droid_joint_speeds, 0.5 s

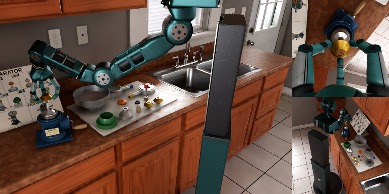R joints -19 52 69 -34 -96 -131, 649 132 224, 0 0 -100, -76 65 0, 53, tips 0 -34 152, 30 17 152, -31 18 152. Torso joints 804. Base. Camera -73 959 752, 26 -85 -46, -96 -29 1

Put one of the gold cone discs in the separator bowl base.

[0.00, -0.05, -0.04, 0.00, 0.07, 0.05, 0.74, 0.000, 0.000, 0.000, 0.000, 0.000, 0.000, 0.000, 0.000, 0.000, 0.000, 0.000, 0.000, 0.000]
